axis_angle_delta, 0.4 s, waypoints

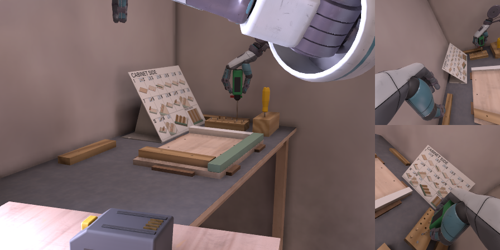R 898 -344 1029, 1 -1 -100, 72 69 0, 36, tips 22 28 153, 31 83 155, 7 85 155. L 731 278 1313, 0 1 -100, -91 41 0, 46, tips 21 -25 153, 29 -91 154, 6 -92 155. Base. Camera -450 855 1259, 80 -56 -21, -57 -82 0

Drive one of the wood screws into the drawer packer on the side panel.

right position: 0.1 -0.1 0.8; rotation: 0.99 0.09 0.06 0.3; gripper: 2.1; thumb: 0.3 3.4 -1.0; index: -0.1 -2.3 -0.7; middle: -0.1 -1.2 -0.4
left position: 0.1 0.0 0.0; rotation: 0.45 0.89 0.02 0.1; gripper: 4.7; thumb: 0.1 0.0 0.0
base: 0.0 0.0 0.0
